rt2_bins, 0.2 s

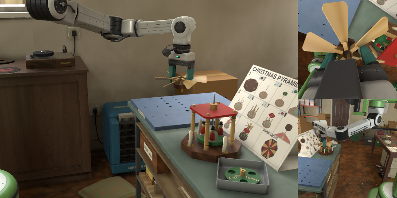R 802 169 206, 0 0 -100, 82 -57 0, 72. Base. Camera 752 -1243 571, -5 95 -30, 100 6 1

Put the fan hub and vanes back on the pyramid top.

0 146 96 142 128 128 128 64 128 128 128
